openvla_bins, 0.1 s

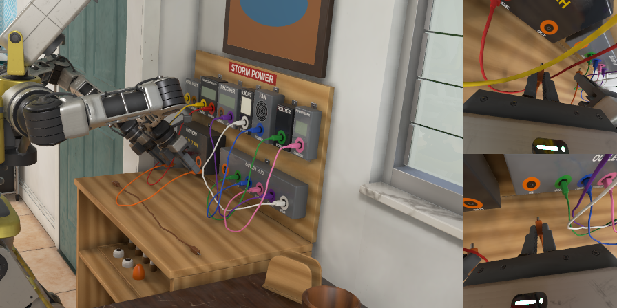R -113 46 1895, 59 72 36, 51 1 -86, 12. L -208 26 1991, 70 69 19, 49 -25 -84, 12. Base. Camera 665, 7 -96 -27

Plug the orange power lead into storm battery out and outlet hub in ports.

138 127 134 128 128 128 0 139 127 135 128 128 128 0 128 128 128
